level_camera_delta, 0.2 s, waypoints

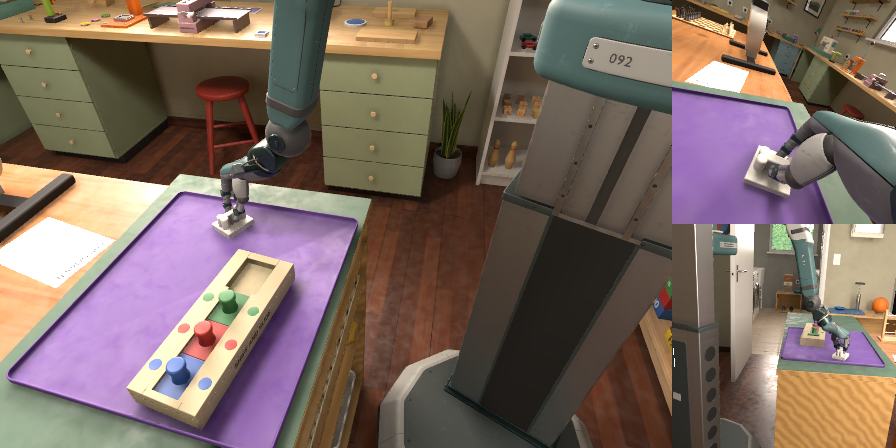R -223 529 673, -24 95 -20, -65 -1 76, 3, tips 15 33 124, 16 58 126, 7 43 68. Base. Camera 568, -2 64 76, 100 2 0

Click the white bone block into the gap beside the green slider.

R501499500491515512497t501505499i501494498m500500500 B500500500
